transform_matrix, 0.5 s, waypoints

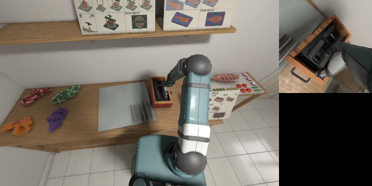R 573 12 168, -44 -10 -89, 88 14 -45, 44, tips 15 6 124, 15 87 125, 6 44 74. Base. Head 7 55. Camera 12 181 953, 57 7 -82, 12 -99 0
matrix: -0.173 0.880 -0.442 0.573 0.984 0.141 -0.105 0.012 -0.030 -0.454 -0.891 0.168; gripper: 0.044; thumb: 0.015 0.006 0.124; index: 0.015 0.087 0.125; middle: 0.006 0.044 0.074
base: 0.000 0.000 0.000
head: 0.120 0.961

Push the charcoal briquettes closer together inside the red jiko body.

matrix: -0.183 0.878 -0.442 0.579 0.982 0.145 -0.120 -0.028 -0.042 -0.457 -0.889 0.138; index: 0.015 0.088 0.125
